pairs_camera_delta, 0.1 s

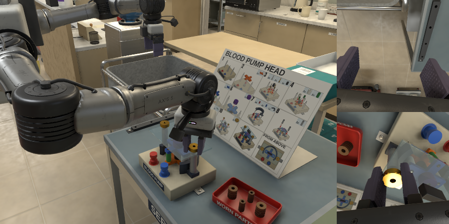R 67 89 727, 1 88 48, -95 -14 28, 25. L -59 -251 1114, 1 88 48, 38 44 -81, 94. Base. Camera 563, -1 -88 -48

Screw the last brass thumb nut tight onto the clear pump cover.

R: position x=+0 y=+1 z=+0 rotation rx=+0.3 ry=+25.0 rz=+13.7 grip=-25 | L: position x=+0 y=+0 z=+0 | base forward=+0 left=+0 turn_left=+0.0
